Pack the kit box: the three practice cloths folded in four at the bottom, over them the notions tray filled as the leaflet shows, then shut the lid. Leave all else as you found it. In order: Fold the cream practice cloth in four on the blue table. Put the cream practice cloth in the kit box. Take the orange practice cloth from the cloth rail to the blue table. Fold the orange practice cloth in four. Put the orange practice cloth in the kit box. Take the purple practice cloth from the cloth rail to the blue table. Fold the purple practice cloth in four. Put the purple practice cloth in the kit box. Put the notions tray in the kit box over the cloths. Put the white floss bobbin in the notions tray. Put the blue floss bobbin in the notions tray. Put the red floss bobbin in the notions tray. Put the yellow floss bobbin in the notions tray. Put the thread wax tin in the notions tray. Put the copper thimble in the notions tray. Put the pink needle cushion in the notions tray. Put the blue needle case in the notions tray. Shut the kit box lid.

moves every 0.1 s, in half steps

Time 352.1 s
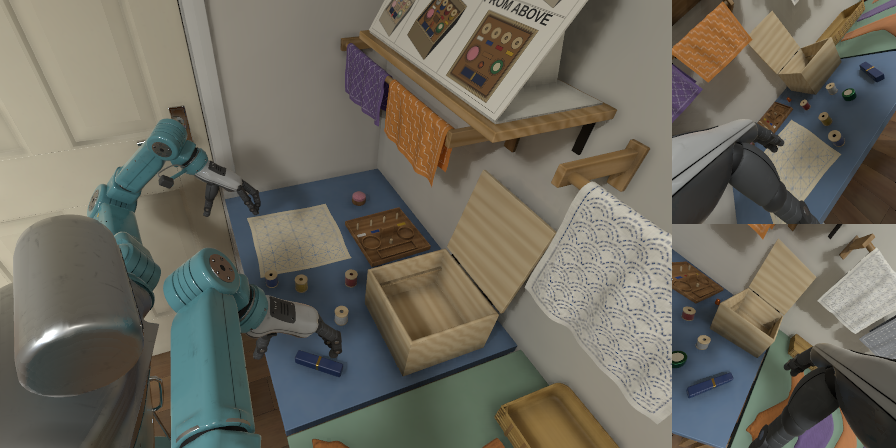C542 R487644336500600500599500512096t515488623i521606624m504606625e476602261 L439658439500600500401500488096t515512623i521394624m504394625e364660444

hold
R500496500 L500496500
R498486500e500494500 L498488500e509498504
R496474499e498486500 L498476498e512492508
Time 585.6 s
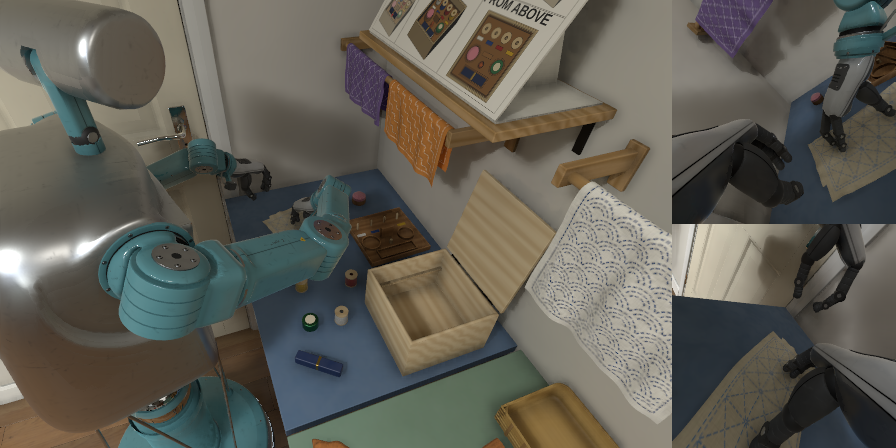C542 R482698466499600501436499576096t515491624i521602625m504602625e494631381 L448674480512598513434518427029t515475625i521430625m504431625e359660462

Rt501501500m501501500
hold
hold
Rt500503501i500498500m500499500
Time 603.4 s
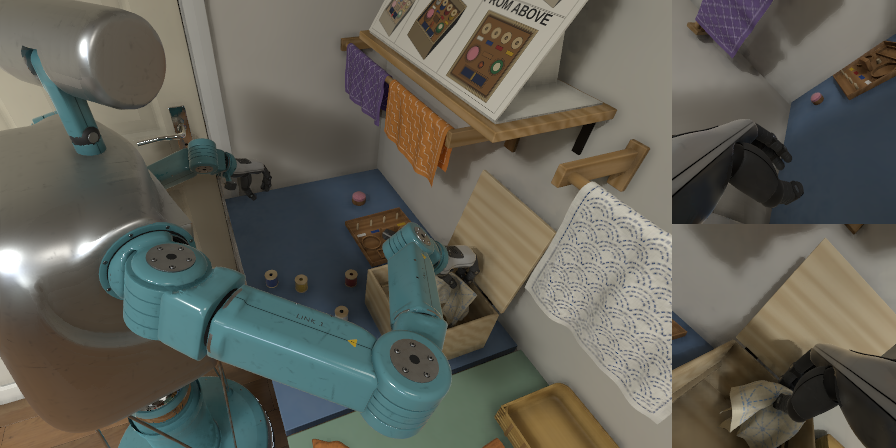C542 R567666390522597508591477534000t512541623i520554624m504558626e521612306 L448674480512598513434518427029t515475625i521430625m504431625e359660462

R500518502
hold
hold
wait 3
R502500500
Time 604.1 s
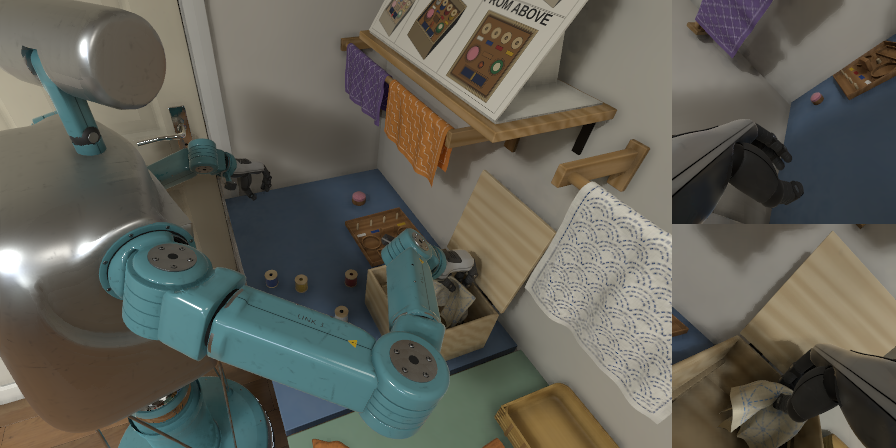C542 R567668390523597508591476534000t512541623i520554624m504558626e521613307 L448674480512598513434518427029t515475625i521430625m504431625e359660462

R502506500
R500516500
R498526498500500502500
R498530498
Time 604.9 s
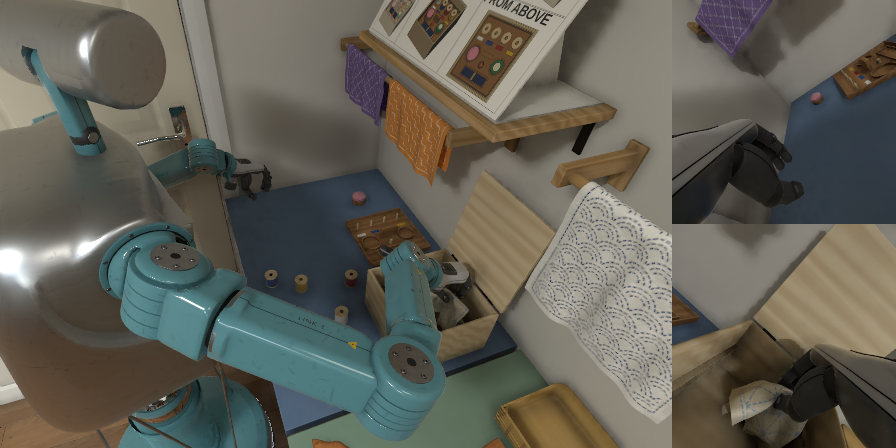C542 R565677389518598507592481534000t512541623i520554624m504558626e521616307 L448674480512598513434518427029t515475625i521430625m504431625e359660462

R480524492497500507500
R480524492497500507500
R480524492498500509500
R480524492496500509500
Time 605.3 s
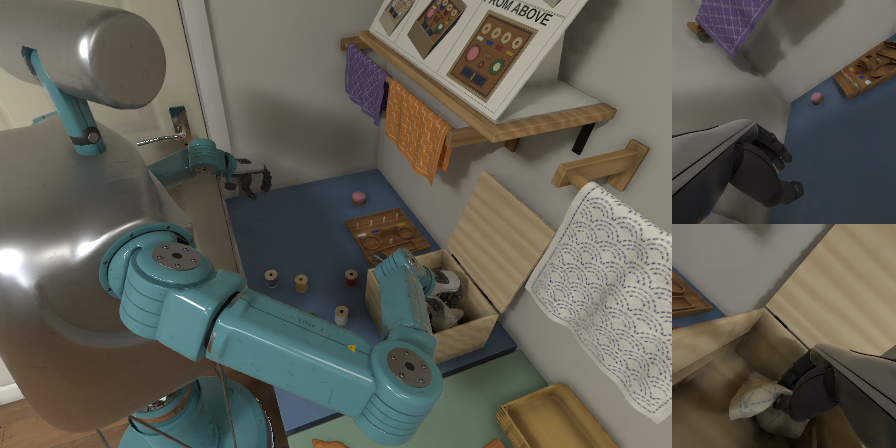C542 R561683388513599505593486535000t512541623i520554624m504558626e520617307 L448674480512598513434518427029t515475625i521430625m504431625e359660462

R480524492496500511500
R478524492496500511500
R478522492496500511500e500500502
R478522492496500511500e502496502
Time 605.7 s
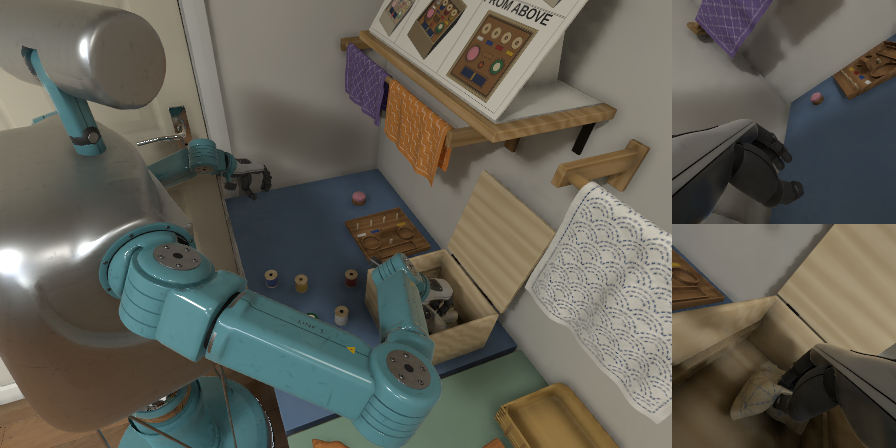C542 R556688386505600502594494535000t512541623i520554624m504558626e520618307 L448674480512598513434518427029t515475625i521430625m504431625e359660462

R478520492495500513500
R478518492493500516500
R478516492494500518500
R480516492493500516500
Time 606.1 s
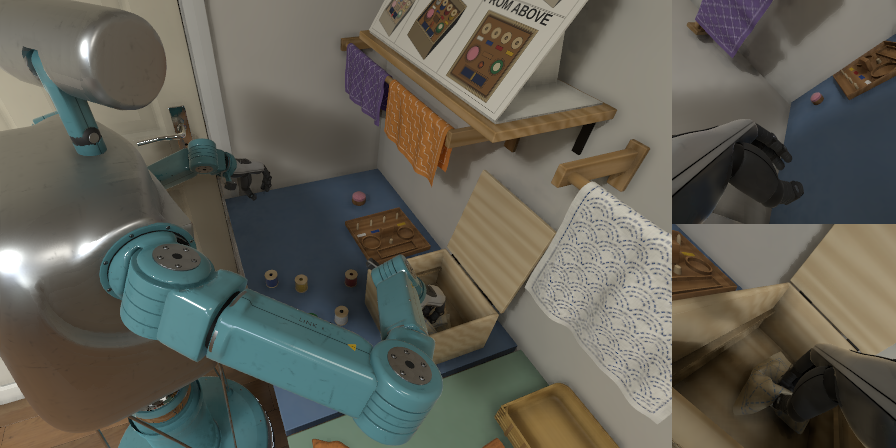C542 R551692384494600498594506535000t512541623i520554624m504558626e520618307 L448674480512598513434518427029t515475625i521430625m504431625e359660462

R484512493495500513500
R489508494496500509500
R493504497499500504500
hold
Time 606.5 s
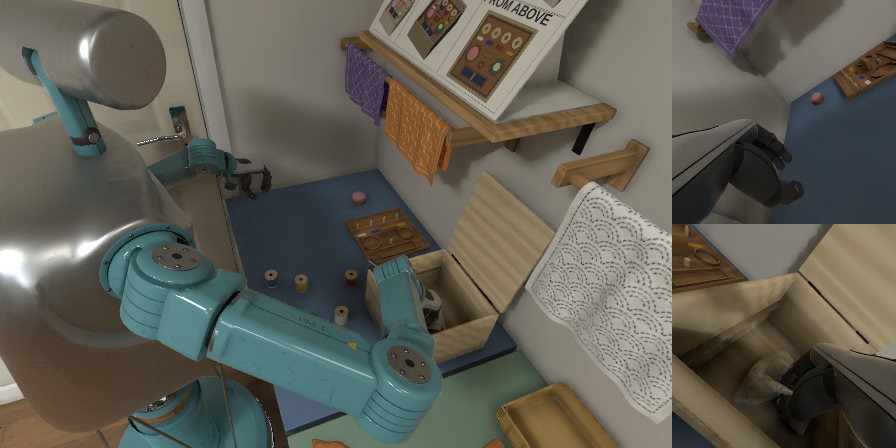C542 R548693383488599496593513535000t512541623i520554624m504558626e520618308 L448674480512598513434518427029t515475625i521430625m504431625e359660462

hold
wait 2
R500500498498500502500t507530485i500480490m501487494
Rt505517493i500489495m500492496
R500502500499500504500t504499500i501502500m500500499
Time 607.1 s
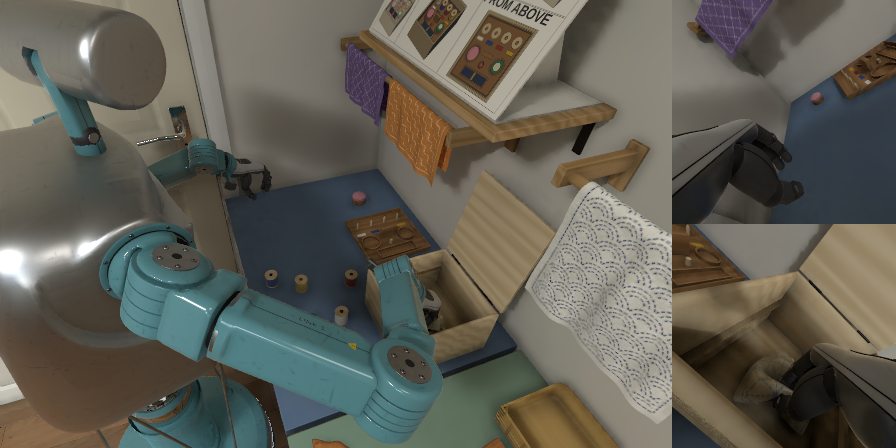C542 R548693383487599495593514535000t512541623i520554624m505558626e520618308 L448674480512598513434518427029t515475625i521430625m504431625e359660462

R500502500499500504500t503494502i501505501m499501500
R500500500499500504500t503488502i501510501m500507500
R500500500497500505500t501492501i501506501m500503500
R500500500497500505500t500492500i500507500m500506500
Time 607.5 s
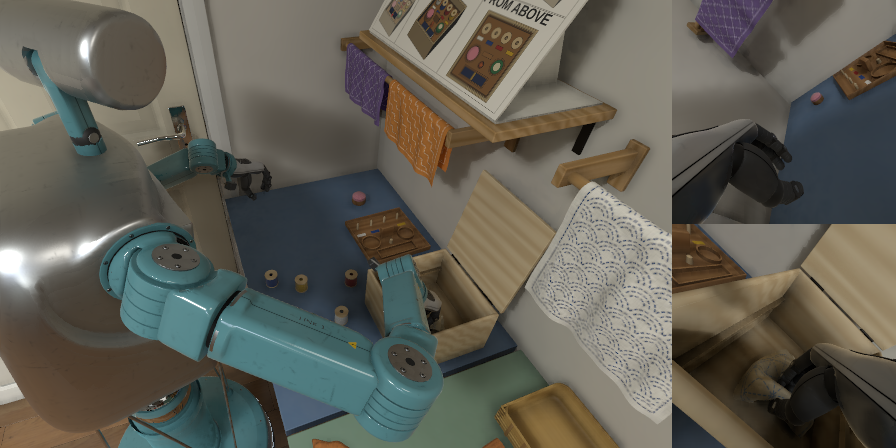C542 R547694383483598494592518535015t515532625i521562625m504562625e521618308 L448674480512598513434518427029t515475625i521430625m504431625e359660462

R500500502499500504500t500499500i500501500m500501500
R500500502499500504500t500495500i500505500m500506500
Rt500496500
R500500500
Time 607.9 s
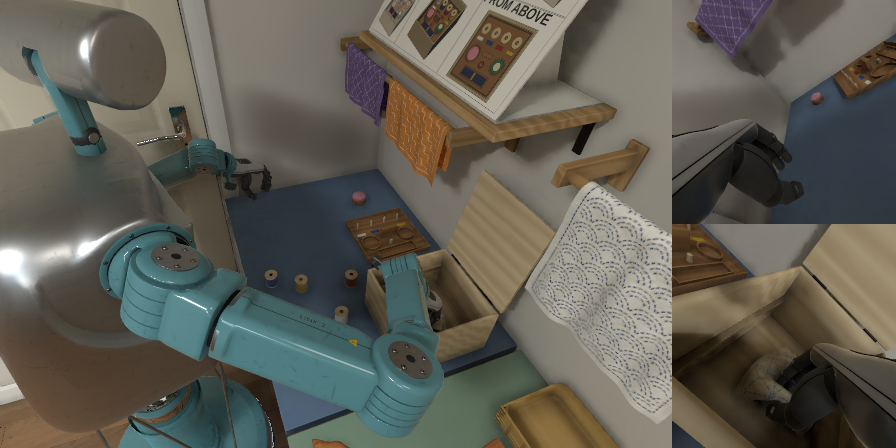C542 R547694383480598493592521534025t515527624i521567625m504567625e521618309 L448674480512598513434518427029t515475625i521430625m504431625e359660462

hold
hold
hold
R498500498499500504500
R496498499498500509500
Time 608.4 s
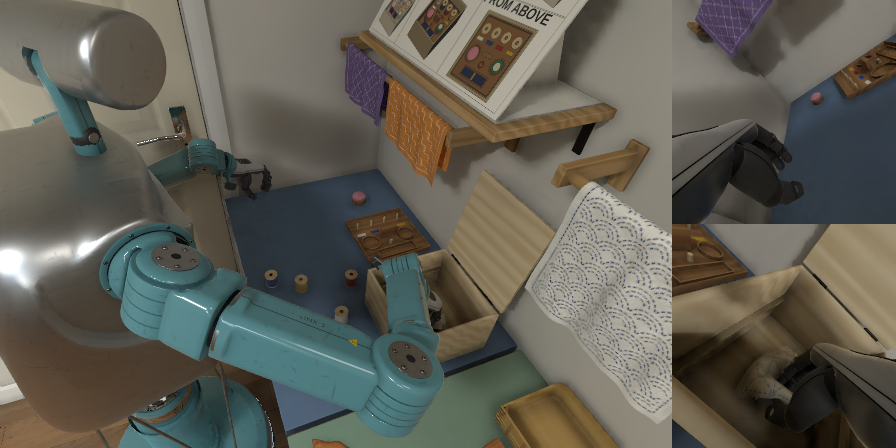C542 R547694382478597492591523534027t515526624i521568625m504568625e521618309 L448674480512598513434518427029t515475625i521430625m504431625e359660462

R496494499494500511500
R493488497493500514500
R495480495495500515500
R495474495495500513500
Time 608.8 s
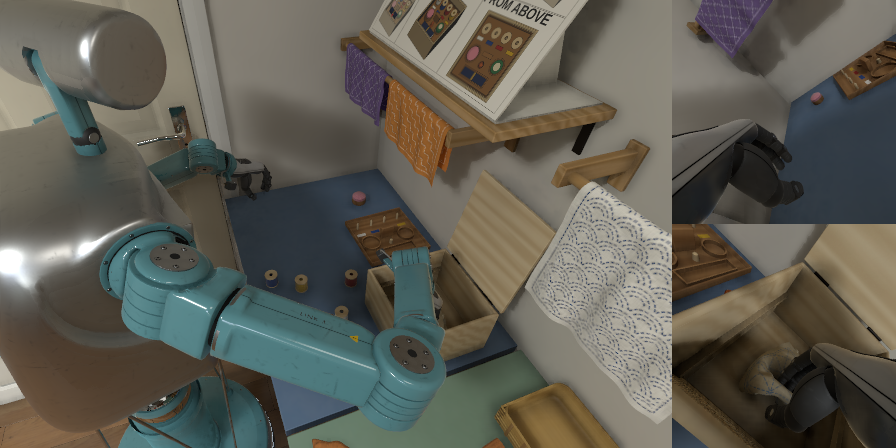C542 R545690382469594489588533533027t515526624i521568625m504568625e522616310 L448674480512598513434518427029t515475625i521430625m504431625e359660462

R497466497496502509500
R498460498t500501500i500499500m500498500
R500456498500500500500
R502454498503498493500t500503500i500497500m500498500
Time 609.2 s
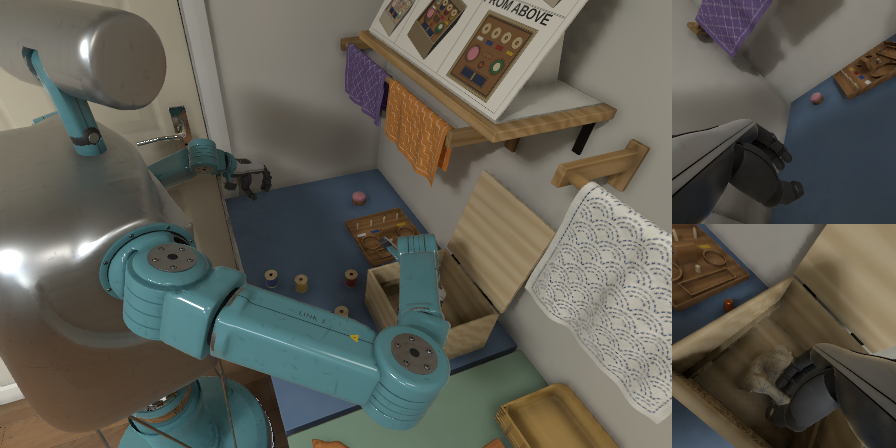C542 R545682381467594488588535532025t515526624i521567625m504567625e522613309 L448674480512598513434518427029t515475625i521430625m504431625e359660462

R506456499504500489500t500505499i500497499
R508456500505500487500t501513497i499492498m500497499
R513458501505500485500t500503500i500497500m500496500e499480486
R517460503505500485500t501507498i500496499m500497499e499480488
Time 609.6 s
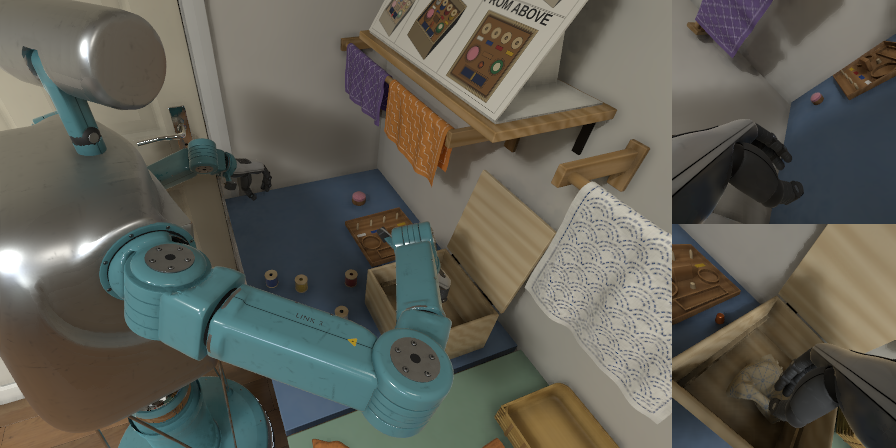C542 R548673381477597491591524534013t515534623i521561625m504563625e522610306 L448674480512598513434518427029t515475625i521430625m504431625e359660462

R519462504505500487500t499496502i500502501m500500501
R521464502505500487500t500498500i500501500
R519472502504500489500t500507498i500495499m500497499
R513482503503500493500t500500501i500500501m500498500
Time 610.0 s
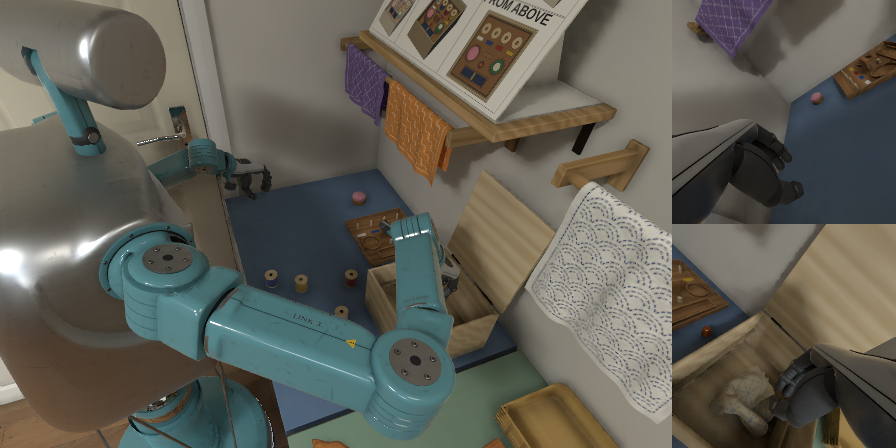C542 R552666382486599494593516534008t516537623i521559624m504562625e522607304 L448674480512598513434518427029t515475625i521430625m504431625e359660462

R507490503501500496500t500503500i500499500m500498500
Rt502515494i499490496m500494498
Rt500501500i500499500m500499500
Rt501508498i500495499m500497499
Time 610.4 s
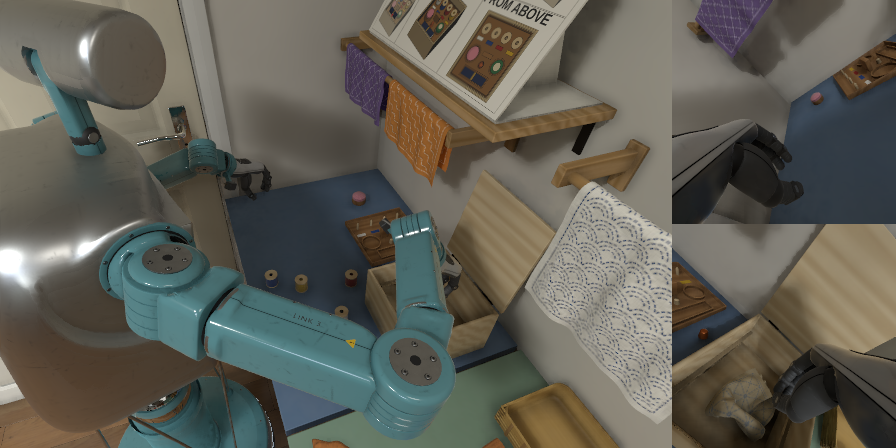C542 R552665382487599495593514534000t516542622i521556624m504559624e522607304 L448674480512598513434518427029t515475625i521430625m504431625e359660462

Rt499491503i501504502m500501501
R504506499m500501501
R510514500
R516524499502500500500
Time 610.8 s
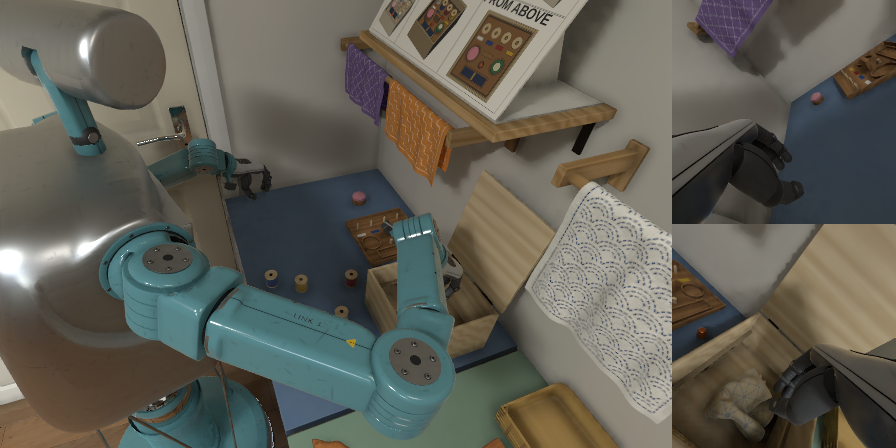C542 R554667382487599495593514534009t515535624i521559625m504559625e522607304 L448674480512598513434518427029t515475625i521430625m504431625e359660462

R522534497
R523540495
R522542497
R516546497502500498500
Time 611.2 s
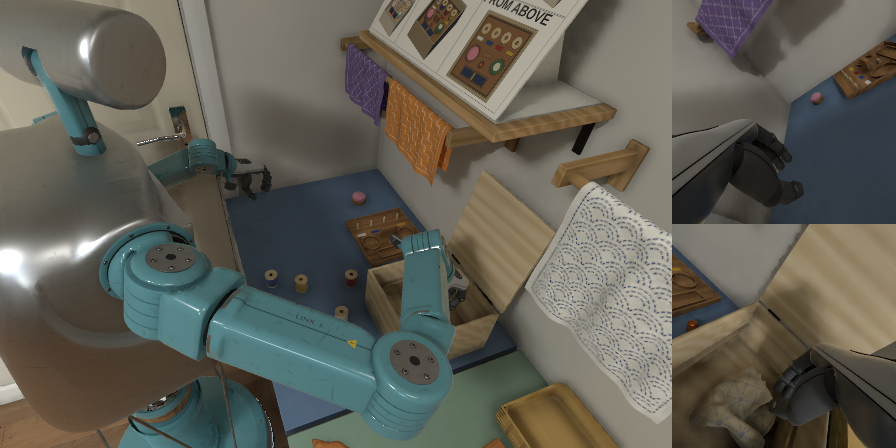C542 R558676382487599495593514534010t515535624i521559625m504559625e521610305 L448674480512598513434518427029t515475625i521430625m504431625e359660462

R511548496
R507548492
R501548494
R499548494
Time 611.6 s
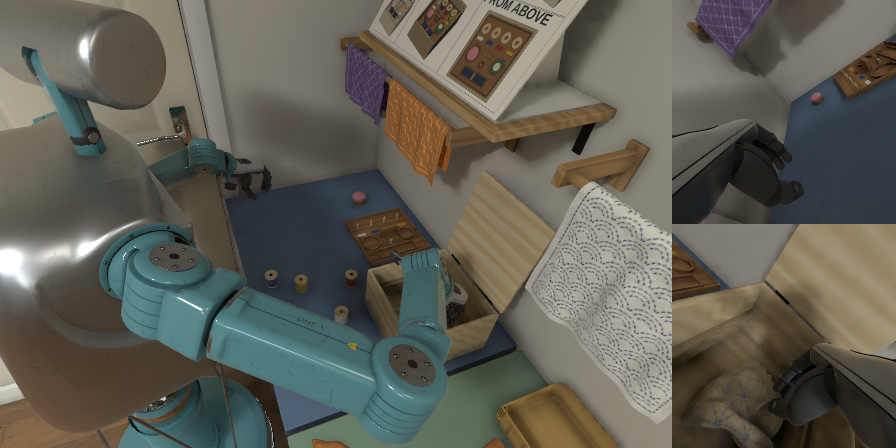C542 R559686380488599496593513534010t515535624i521559625m504559625e521614306 L448674480512598513434518427029t515475625i521430625m504431625e359660462

R494548493e498512502
R492540493e498508500
R491528496
R491516496
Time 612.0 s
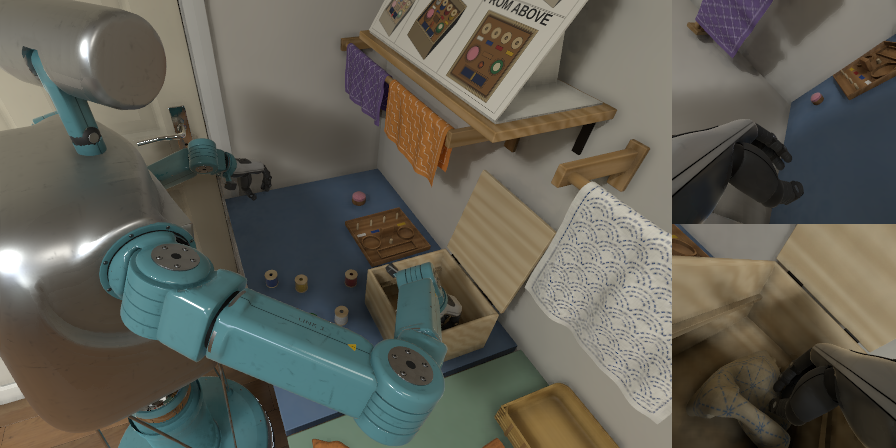C542 R558693379488599496593513534010t515535624i521559625m504559625e520617307 L448674480512598513434518427029t515475625i521430625m504431625e359660462

hold
hold
R500502500
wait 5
R500502500
R500504500
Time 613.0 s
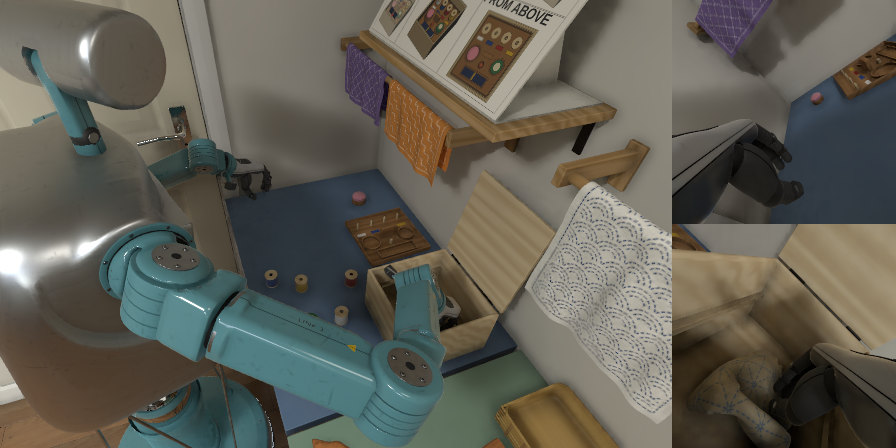C542 R558694379488599496593513534010t515535624i521559625m504559625e520617306 L448674480512598513434518427029t515475625i521430625m504431625e359660462

hold
hold
R500504500
hold
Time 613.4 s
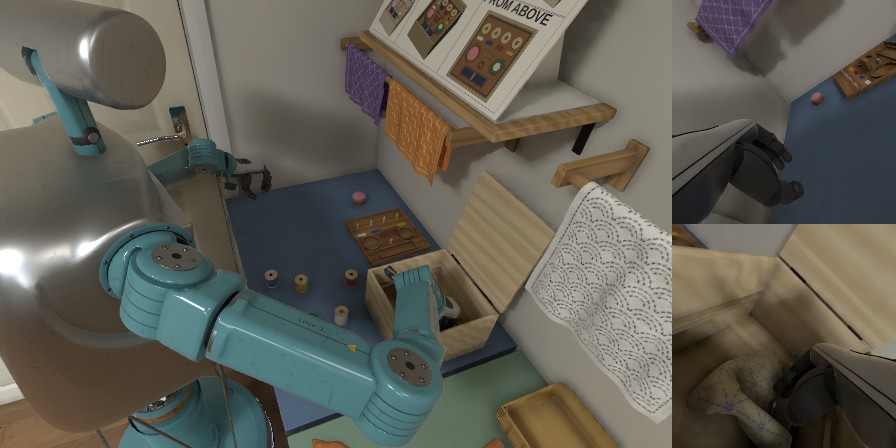C542 R558694379488599496593513534009t515535624i521559625m504559625e520617306 L448674480512598513434518427029t515475625i521430625m504431625e359660462

hold
hold
R500504500
Ri499500500m499501501
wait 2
Rm500502501
Ri500501501
R498502498t500497500i501504501m500505501
Rm500506501
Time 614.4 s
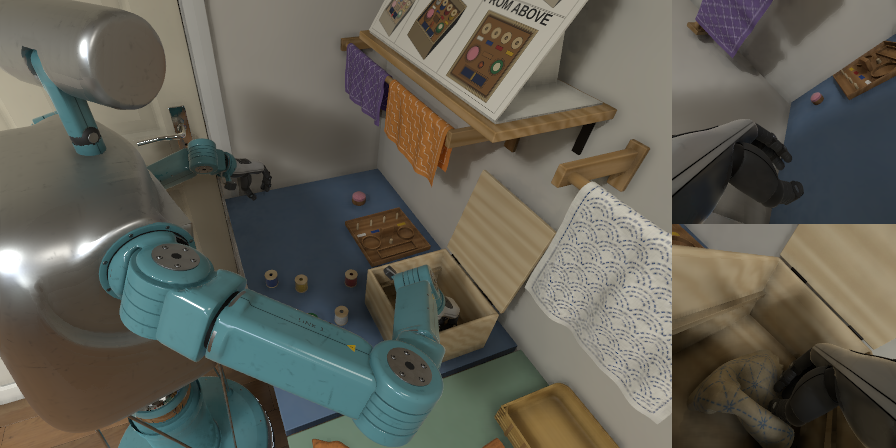C542 R557695379488599496593512534012t515533624i521560626m504560625e520617307 L448674480512598513434518427029t515475625i521430625m504431625e359660462

R497504497t500496500i501507500m501508501
Rt500497500m501507501
R498502498t500495500i500508500m501509501
R498502498i500507500m500508501
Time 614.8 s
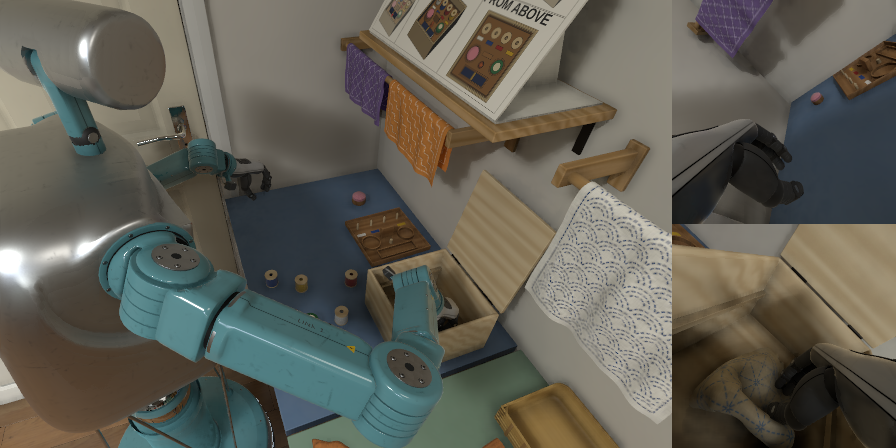C542 R557694379488599496593512534023t515528624i521566625m505567625e520617306 L448674480512598513434518427029t515475625i521430625m504431625e359660462

R498502498t500495500i500508500m500509501
Ri500507500m499507501
R498502498t500495500i500507500m499509501
R498504498500500500500
